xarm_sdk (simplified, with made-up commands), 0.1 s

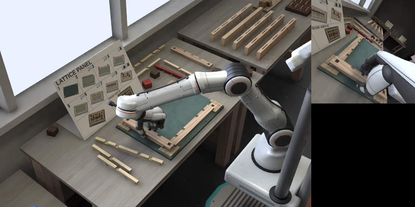R 533 283 37, 0 -1 -100, -1 -100 1, 30, tips 21 41 176, 34 93 178, 9 93 178, -15 60 80, -31 59 73. Base. Camera -272 1230 1318, 47 -58 -67, -78 -62 0
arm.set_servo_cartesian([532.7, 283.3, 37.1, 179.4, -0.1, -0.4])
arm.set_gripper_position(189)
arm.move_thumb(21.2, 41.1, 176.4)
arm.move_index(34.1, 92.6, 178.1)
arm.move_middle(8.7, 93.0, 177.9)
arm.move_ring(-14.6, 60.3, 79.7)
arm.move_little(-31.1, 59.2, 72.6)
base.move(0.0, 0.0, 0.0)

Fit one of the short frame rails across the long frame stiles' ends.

arm.set_servo_cartesian([533.0, 282.5, 33.7, 179.4, 0.0, -0.4])
arm.set_gripper_position(96)
arm.move_thumb(23.2, 62.8, 169.9)
arm.move_index(32.6, 81.6, 175.2)
arm.move_middle(8.2, 82.4, 174.0)
arm.move_ring(-14.9, 60.8, 79.1)
arm.move_little(-30.5, 59.1, 72.6)
base.move(-0.1, 0.0, 0.0)
